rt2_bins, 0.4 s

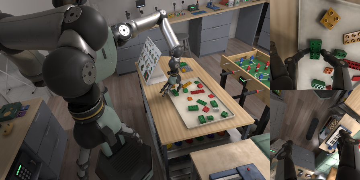R 631 -262 1284, 0 0 -100, 0 100 0, 126, tips 0 -75 145, 23 74 147, 0 74 147, -23 74 147. L 276 466 832, -1 -1 -100, 46 89 -1, 29, tips 0 25 145, 23 -103 129, 0 -22 147, -23 -103 129. Base. Camera 870 -324 1631, -65 47 -60, 68 71 -17

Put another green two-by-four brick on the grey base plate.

0 128 128 128 128 128 128 0 128 128 128 128 128 128 128 128 128 128 128 128 128 128 125 128 128 128 234 128 111 120 128 135 133 128 154 114 128 134 134 128 128 128
